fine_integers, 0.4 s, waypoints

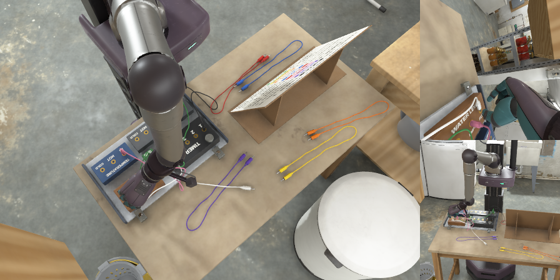R 307 -284 76, -45 -25 -86, 42 -91 4, 9, tips 15 30 124, 15 64 126, 6 43 74, -10 40 66, -21 39 59. Base. Camera 696 -234 1149, -33 21 -92, 63 77 -5
30713,-28355,7614,28220,6065,-7680,889,1487,2979,12442,1526,6407,12564,584,4329,7386,-973,4022,6610,-2094,3943,5921,0,0,0

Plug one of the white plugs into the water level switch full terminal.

30615,-28358,4524,28195,6060,-7642,843,1421,2891,12449,1470,6464,12534,618,4331,7379,-978,4021,6588,-2069,3946,5931,14,0,-1
